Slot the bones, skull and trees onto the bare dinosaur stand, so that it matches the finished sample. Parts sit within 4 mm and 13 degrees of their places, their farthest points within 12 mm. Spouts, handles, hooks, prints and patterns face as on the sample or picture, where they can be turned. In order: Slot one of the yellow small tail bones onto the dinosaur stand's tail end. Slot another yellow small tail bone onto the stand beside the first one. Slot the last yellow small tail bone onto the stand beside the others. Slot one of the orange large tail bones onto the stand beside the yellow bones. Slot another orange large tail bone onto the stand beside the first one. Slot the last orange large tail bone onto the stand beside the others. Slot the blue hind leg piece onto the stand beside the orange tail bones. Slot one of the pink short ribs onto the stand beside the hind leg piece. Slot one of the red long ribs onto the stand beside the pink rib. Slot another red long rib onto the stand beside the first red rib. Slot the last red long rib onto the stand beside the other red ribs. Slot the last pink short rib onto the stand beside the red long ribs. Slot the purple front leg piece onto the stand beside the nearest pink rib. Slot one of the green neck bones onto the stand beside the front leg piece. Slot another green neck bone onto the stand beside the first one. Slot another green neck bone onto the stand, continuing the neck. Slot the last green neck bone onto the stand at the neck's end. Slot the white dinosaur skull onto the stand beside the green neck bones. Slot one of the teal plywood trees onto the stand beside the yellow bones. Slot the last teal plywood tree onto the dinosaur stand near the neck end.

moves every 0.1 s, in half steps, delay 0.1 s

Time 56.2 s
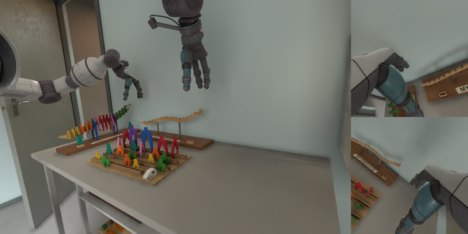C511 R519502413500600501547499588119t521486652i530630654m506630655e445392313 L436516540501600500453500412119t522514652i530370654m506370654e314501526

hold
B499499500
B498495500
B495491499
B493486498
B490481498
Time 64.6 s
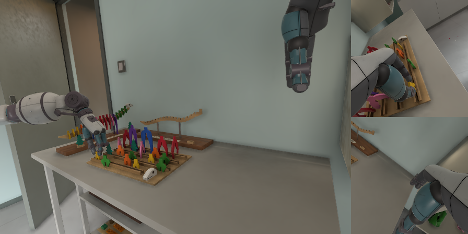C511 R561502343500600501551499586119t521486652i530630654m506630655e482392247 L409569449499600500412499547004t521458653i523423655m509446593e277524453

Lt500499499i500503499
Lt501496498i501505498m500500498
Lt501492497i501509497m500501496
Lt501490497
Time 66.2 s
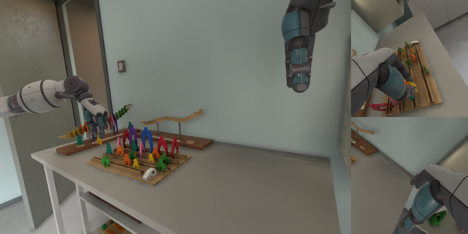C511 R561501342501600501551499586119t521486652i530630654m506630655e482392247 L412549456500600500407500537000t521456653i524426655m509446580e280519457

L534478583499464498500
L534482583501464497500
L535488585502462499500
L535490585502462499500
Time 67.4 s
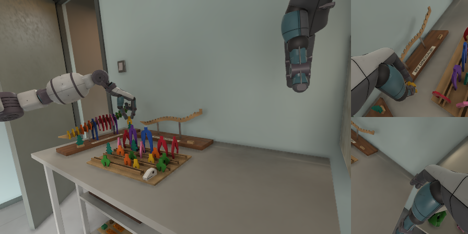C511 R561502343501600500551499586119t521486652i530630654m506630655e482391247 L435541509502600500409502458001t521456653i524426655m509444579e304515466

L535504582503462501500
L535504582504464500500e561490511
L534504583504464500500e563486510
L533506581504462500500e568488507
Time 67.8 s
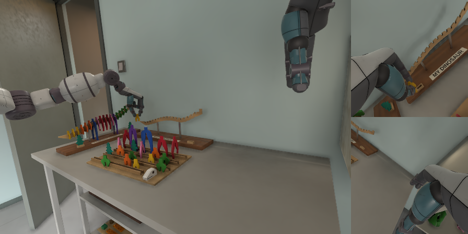C511 R561502343501600500551499586119t521486652i530630654m506630655e482391247 L443541527502600501424502435001t521456653i524426655m509444579e318513468

L532510577504464500500e569490504
L530514569504470500500
L520518551504478500500
L512520530504486500500
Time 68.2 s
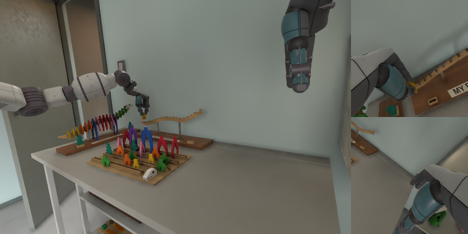C511 R561502343501600500551499586119t521486652i530630654m506630655e482392247 L450542544503600502443503418001t521456653i524426655m509444579e333511469

L506516513
hold
hold
hold
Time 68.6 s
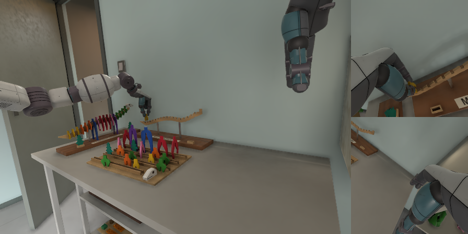C511 R561502343500600500551499586119t521486652i530630654m506630655e482392247 L452545548503600503448504415001t521456653i524426655m509444579e337511469

hold
hold
L493504500499500503500t502488497i502512496
L488506500500500504500t502487496i502513496
L492514498
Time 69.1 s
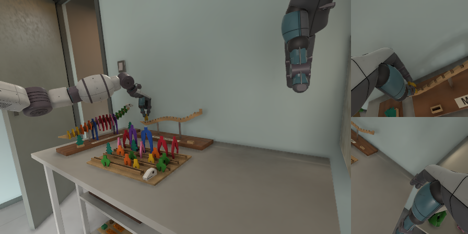C511 R561502343500600501551499586119t521486652i530630654m506630655e482392247 L451546548502600504448504415001t521456653i524426655m509444579e336511469

L497522499
L500528500
L500528500
L500530500
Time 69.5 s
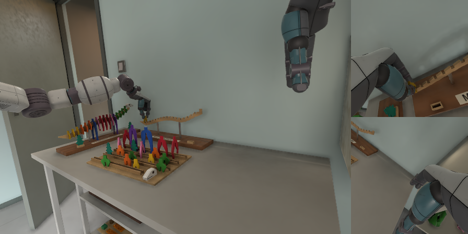C511 R561501343500600501551499586119t521486652i530630654m506630655e482392247 L450549548501600504448504415000t522455653i524426655m509444579e336513468

L498526501
L498520501
L498518501
hold
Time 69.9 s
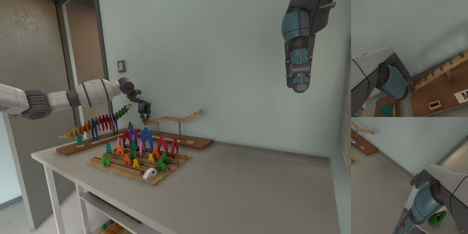C511 R561502343500600501551499586119t521486652i530630654m506630655e482392247 L450553548501600504448504415000t522455653i524426655m509444579e335515468

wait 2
L501510502t502491498i502511497
L501508502t501497499i501504499
Lt500501500i500499500
L500506500
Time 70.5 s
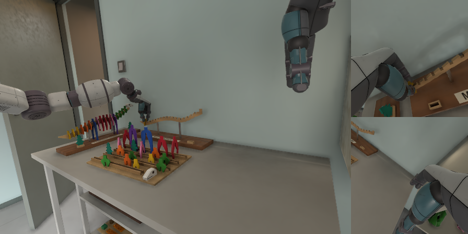C511 R561501342500600501551499586119t521486652i530630654m506630655e482392247 L450553548501600504448504415001t522457653i524426655m509444579e336515467

Li499499500
L498502501t500501500i499499500
Lt500503500i499497500
L500498500t500508500i499493500m500501503
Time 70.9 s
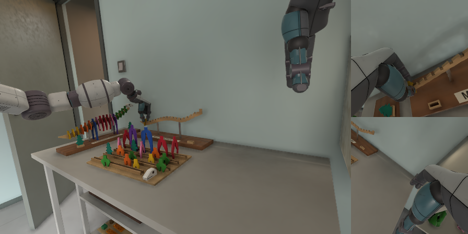C511 R561502343500600501551499586119t521486652i530630654m506630655e482392247 L450554548501600504448504415004t521458653i524424655m509444579e336515467

L500492500t500508500i499493500m500501504
L500484500i499496500m500501509
L500476500i500499500m500500505
L502470499500502500500t500498501i500503500m500500509e500480507
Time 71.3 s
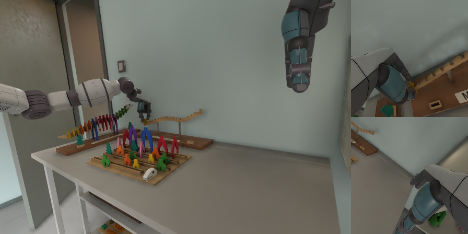C511 R561502343500600501551499586119t521486652i530630654m506630655e482392247 L450552548501600504448504415014t521466653i523417655m509445585e336515468

L503464493t500496500i500505499
L504462483500506500500t500499500i500502500
L509470451498516501500t500499500
L515476419498526501500
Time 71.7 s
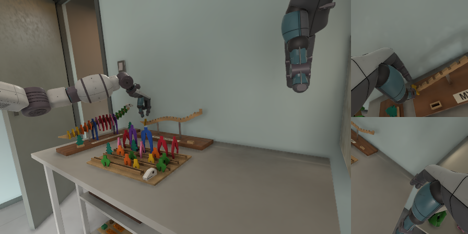C511 R561502343500600501551499586119t521486652i530630654m506630655e482392247 L451544545501600504445504417011t521464653i523420655m509445592e335511469

L521482399498532501500
L521484392498534501500e471506499
L522488389497534499500e476504499
L521490392496534500500
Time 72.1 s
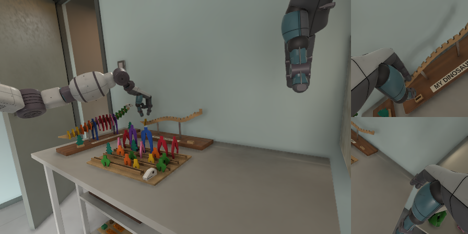C511 R561502343500600501551499586119t521486652i530630654m506630655e482392247 L455540523501600504427504432011t521464653i523420655m509445592e329513469

L521492392496534500500
L524496388496536500500
L524498388496536500500
L524498388497536502500e503506498
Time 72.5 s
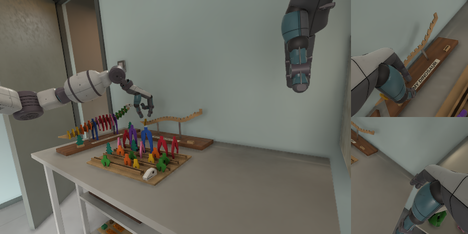C511 R561502343500600501551499586119t521486652i530630654m506630655e482392247 L459539500501600503412502452011t521464653i523420655m509445592e326515468

L524500388498534501500e506506498
L524504388497534499500e512510497
L522508389496536500500
L523510391497536502500
